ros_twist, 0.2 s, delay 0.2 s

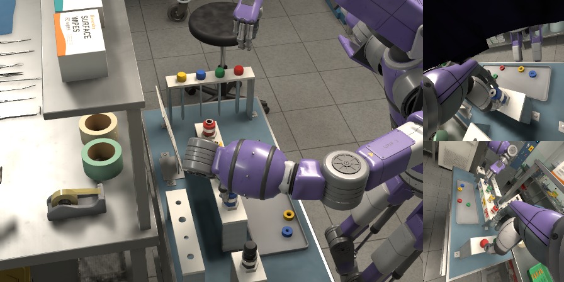R 375 -288 274, 0 -1 -100, 56 83 0, 40, tips 15 19 124, 24 74 125, 6 74 126, -9 41 66. L 520 150 154, 0 -1 -100, 69 73 -1, 26, tips 14 -26 124, 24 -67 125, 6 -66 126, -10 -43 56. Base. Camera 773 1155 1268, -15 -72 -68, -98 19 1

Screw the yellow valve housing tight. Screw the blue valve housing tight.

right_twist: {linear: {x: 0.000, y: 0.000, z: 0.000}, angular: {x: 0.00, y: 0.00, z: 0.00}}
right_gripper: {position: 0.040}
right_thumb: {thumb_x: 0.000, thumb_y: 0.000, thumb_z: 0.000}
right_index: {index_x: 0.000, index_y: 0.000, index_z: 0.000}
right_middle: {middle_x: 0.000, middle_y: 0.000, middle_z: 0.000}
right_ring: {ring_x: 0.000, ring_y: 0.000, ring_z: 0.000}
left_twist: {linear: {x: 0.001, y: 0.002, z: 0.000}, angular: {x: 0.02, y: -0.01, z: 0.04}}
left_gripper: {position: 0.012}
left_thumb: {thumb_x: 0.000, thumb_y: 0.033, thumb_z: 0.008}
left_index: {index_x: 0.001, index_y: -0.013, index_z: 0.002}
left_middle: {middle_x: 0.000, middle_y: -0.020, middle_z: 0.008}
left_ring: {ring_x: 0.000, ring_y: 0.000, ring_z: 0.000}
cmd_vel: {linear: {x: 0.000, y: 0.000}, angular: {z: 0.00}}
